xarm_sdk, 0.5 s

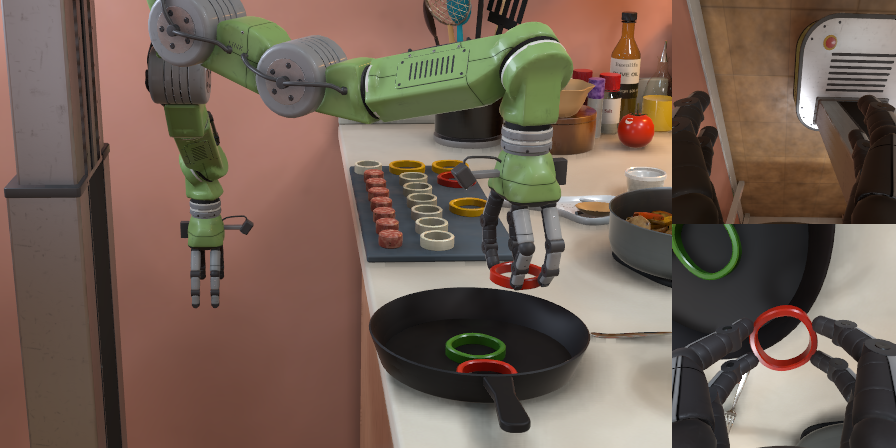R 532 -463 992, 0 1 -100, -24 97 1, 51, tips 18 -34 146, 18 33 147, -18 33 147, -18 -33 146. L 86 283 679, 0 0 -100, 0 -100 0, 126, tips 18 74 147, 18 -74 147, -18 -74 147, -18 74 147. Base. Camera 259 -1703 1455, 4 95 -31, 100 -4 0
right.set_servo_cartesian([531.7, -463.1, 991.5, 179.2, 0.0, -166.1])
right.set_gripper_position(342)
right.move_thumb(18.4, -33.8, 146.3)
right.move_index(18.4, 32.9, 146.6)
right.move_middle(-18.4, 33.4, 146.6)
right.move_ring(-18.4, -33.4, 146.4)
left.set_servo_cartesian([86.2, 283.0, 678.9, -179.9, 0.1, -0.1])
left.set_gripper_position(850)
left.move_thumb(18.4, 74.0, 146.6)
left.move_index(18.4, -74.1, 146.5)
left.move_middle(-18.4, -74.1, 146.5)
left.move_ring(-18.4, 74.0, 146.6)
base.move(0.0, 0.0, 0.0)

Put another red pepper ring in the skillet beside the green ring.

right.set_servo_cartesian([529.4, -523.6, 978.5, 180.1, 0.1, -154.4])
right.set_gripper_position(242)
right.move_thumb(18.2, -29.2, 145.6)
right.move_index(18.4, 25.8, 145.6)
right.move_middle(-18.4, 27.2, 145.7)
right.move_ring(-18.4, -26.8, 145.4)
left.set_servo_cartesian([86.1, 282.9, 679.0, -180.0, 0.0, -0.1])
